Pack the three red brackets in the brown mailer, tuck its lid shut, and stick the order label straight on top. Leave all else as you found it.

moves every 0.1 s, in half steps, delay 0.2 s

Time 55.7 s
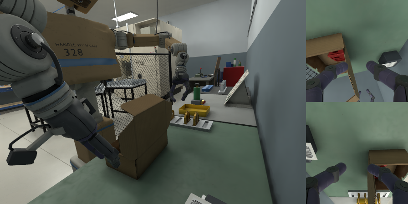C516 R473549313525591534420500560035t500474646i500525647e409465320 L532547411479582446581485444029t500524646i500478646e522463489

L531518454523504501500
L522510467516504499500e450532378
L509502484509502498500e464524430
L500500497
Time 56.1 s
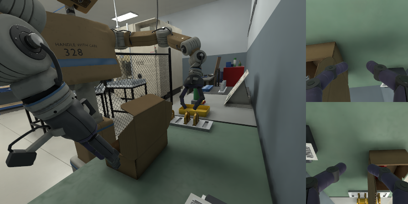C516 R473549313526591534420500560035t500474646i500525647e409464320 L541553400474590464580499440029t500524646i500478646e515467459

hold
hold
hold
hold
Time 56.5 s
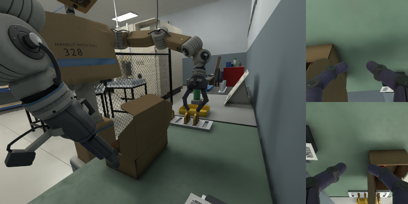C516 R473549313526591534420500560035t500474646i500525647e409464320 L542554398474591467580500440029t500524646i500478646e513468456

L494496505
L491496508
hold
L494496508
hold
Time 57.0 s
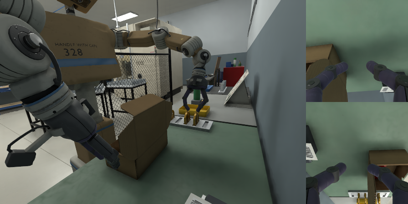C516 R473549313526591534420500560035t500474646i500525647e409464320 L542554398475591466580500440029t500524646i500478646e514468457

L496496504
hold
B492497505
B479490514
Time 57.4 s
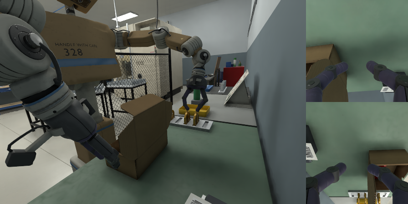C516 R473549313526591534420500560035t500474646i500525647e409464320 L542554399475591466580500440029t500524646i500478646e514468457

B466484522
B460482526
L484492506 B462483525
R496500504 B472487518
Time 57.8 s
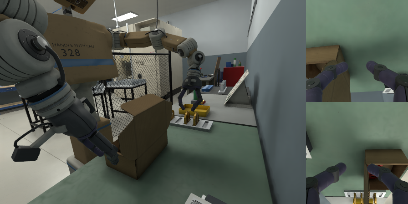C516 R468549318524591535417500556035t500474646i500525647e401464322 L533554407476591465582500443029t500524646i500478646e500467467

B486494509
hold
hold
hold
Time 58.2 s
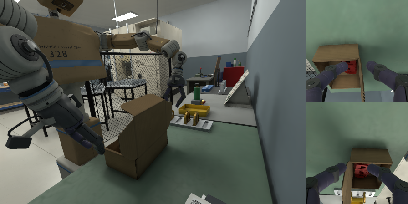C516 R461549324523590536415500552035t500474646i500525647e399465326 L522553416478591464585500447029t500524646i500478646e490469470

hold
R488492505
hold
hold
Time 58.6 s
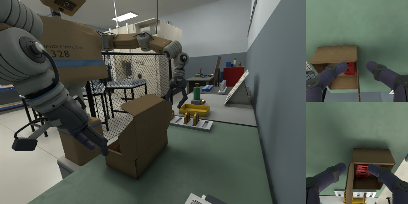C516 R462549324522591536415500552035t500474646i500525647e398464325 L523554416478591464585500447029t500524646i500478646e490467472

hold
hold
R509506510t500501500i500499500
R526516517t500506498i500491497 L491496502500498500500
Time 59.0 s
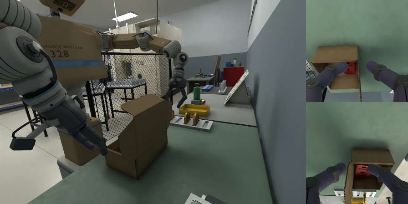C516 R462550324522591536415500552035t500474646i500525647e398464325 L523554415478591464585500447029t500524646i500478646e490468471

R535522527t500501500i500499500 L486504494
R538524536t500508498i500488497 L481510482
R530524543499498499500t500499501i500503501 L476514473
R520518544 L472514469
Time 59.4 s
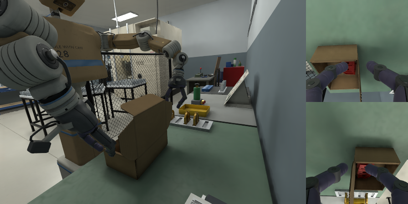C516 R469554327522591536415500552027t500477645i500521646e407471335 L522555414478591464585500448029t500524646i500478646e490469470

R511512533 L475512472499498499500
R506508524i500503501 L480508480
R501502516 L486502491
hold
